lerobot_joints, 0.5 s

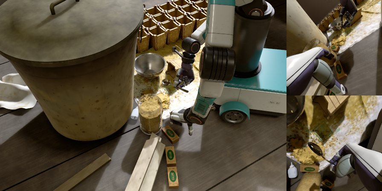R joints 10 7 -46 83 8 -44 166, 299 98 114, 41 76 -49, -41 -33 -85, 0, tips 15 41 121, 23 53 121, 6 55 122, -8 29 64, -17 31 56. L joints 20 64 -76 83 -113 -23 154, 240 346 118, 0 0 -100, -76 65 0, 93, tips 15 10 122, 24 -103 119, 7 -105 122, -9 -31 78, -18 -32 70. Torso joints 6. Camera 181 1194 1204, 18 -66 -72, -97 -22 -4
{"right_j1.pos": 10.5, "right_j2.pos": 7.3, "right_j3.pos": -46.0, "right_j4.pos": 82.6, "right_j5.pos": 8.2, "right_j6.pos": -44.4, "right_j7.pos": 165.9, "right_grip.pos": 0, "right_thumb_x.pos": 15.3, "right_thumb_y.pos": 40.8, "right_thumb_z.pos": 120.7, "right_index_x.pos": 23.1, "right_index_y.pos": 53.2, "right_index_z.pos": 120.7, "right_middle_x.pos": 5.9, "right_middle_y.pos": 54.8, "right_middle_z.pos": 122.1, "right_ring_x.pos": -7.9, "right_ring_y.pos": 29.0, "right_ring_z.pos": 64.0, "right_little_x.pos": -17.2, "right_little_y.pos": 30.9, "right_little_z.pos": 56.4, "left_j1.pos": 19.8, "left_j2.pos": 64.3, "left_j3.pos": -76.4, "left_j4.pos": 82.7, "left_j5.pos": -113.1, "left_j6.pos": -23.4, "left_j7.pos": 154.4, "left_grip.pos": 100, "left_thumb_x.pos": 15.1, "left_thumb_y.pos": 9.9, "left_thumb_z.pos": 122.1, "left_index_x.pos": 23.9, "left_index_y.pos": -103.1, "left_index_z.pos": 118.9, "left_middle_x.pos": 6.6, "left_middle_y.pos": -105.4, "left_middle_z.pos": 122.4, "left_ring_x.pos": -8.6, "left_ring_y.pos": -31.4, "left_ring_z.pos": 78.1, "left_little_x.pos": -18.1, "left_little_y.pos": -32.0, "left_little_z.pos": 69.9, "t1.pos": 5.6}

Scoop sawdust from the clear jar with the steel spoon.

{"right_j1.pos": 16.3, "right_j2.pos": -0.2, "right_j3.pos": -42.7, "right_j4.pos": 59.7, "right_j5.pos": 6.4, "right_j6.pos": -36.9, "right_j7.pos": 160.1, "right_grip.pos": 0, "right_thumb_x.pos": 16.1, "right_thumb_y.pos": 50.5, "right_thumb_z.pos": 116.6, "right_index_x.pos": 22.0, "right_index_y.pos": 47.4, "right_index_z.pos": 118.4, "right_middle_x.pos": 6.1, "right_middle_y.pos": 51.0, "right_middle_z.pos": 120.5, "right_ring_x.pos": -8.2, "right_ring_y.pos": 29.2, "right_ring_z.pos": 63.1, "right_little_x.pos": -17.0, "right_little_y.pos": 31.0, "right_little_z.pos": 57.4, "left_j1.pos": 19.8, "left_j2.pos": 64.3, "left_j3.pos": -76.4, "left_j4.pos": 82.6, "left_j5.pos": -113.1, "left_j6.pos": -23.5, "left_j7.pos": 154.5, "left_grip.pos": 100, "left_thumb_x.pos": 14.9, "left_thumb_y.pos": 9.7, "left_thumb_z.pos": 122.0, "left_index_x.pos": 24.1, "left_index_y.pos": -103.7, "left_index_z.pos": 119.2, "left_middle_x.pos": 6.6, "left_middle_y.pos": -105.0, "left_middle_z.pos": 122.6, "left_ring_x.pos": -8.9, "left_ring_y.pos": -31.4, "left_ring_z.pos": 77.2, "left_little_x.pos": -17.8, "left_little_y.pos": -32.3, "left_little_z.pos": 70.0, "t1.pos": 5.7}
